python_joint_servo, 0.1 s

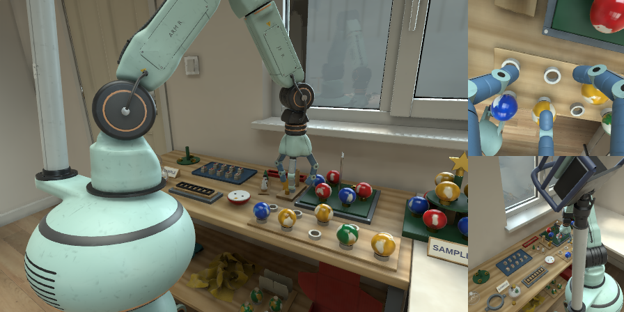R joints 35 28 119 11 26 64, 327 -249 107, 1 -1 -100, -31 -95 1, 68, tips 0 -42 147, 36 21 146, -36 21 147. Torso joints 267. Base. Camera -394 -516 450, 79 52 -32, 54 -84 -4
arm.servo_j([0.614, 0.489, 2.077, 0.184, 0.455, 1.109])
arm.gripper.move(0.068)
arm.move_thumb(0.000, -0.042, 0.147)
arm.move_index(0.036, 0.021, 0.146)
arm.move_middle(-0.036, 0.021, 0.147)
torso.move(0.267)
base.move(0.000, 0.000, 0.000)

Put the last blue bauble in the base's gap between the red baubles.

arm.servo_j([0.619, 0.443, 2.229, 0.233, 0.360, 1.053])
arm.gripper.move(0.069)
arm.move_middle(-0.037, 0.022, 0.147)
